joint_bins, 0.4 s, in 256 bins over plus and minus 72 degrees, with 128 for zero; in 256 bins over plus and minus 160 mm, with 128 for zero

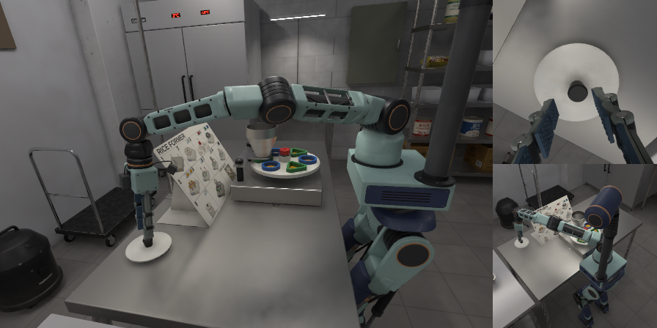R joints -35 74 -40 36 45 72 140, 692 310 75, 9 11 -99, -77 64 1, 47. Torso joints 397. Base. Camera 257 839 502, 22 -90 -38, -98 -21 -6

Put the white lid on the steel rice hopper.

127 131 130 130 128 123 126 87 128 128 128 128
